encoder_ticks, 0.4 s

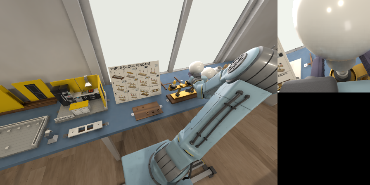R joints 78 25 25 125 -26 -69 33, 461 -388 1100, 96 -29 0, -29 -96 0, 51. Torso joints 485. Base. Camera 18 159 1477, 69 -23 -69, -32 -95 0
2930,2330,2336,3472,1757,1263,2423,51,485,0,0,2048

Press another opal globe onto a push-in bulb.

2935,2399,2345,3488,1794,1207,2361,32,485,0,0,2048
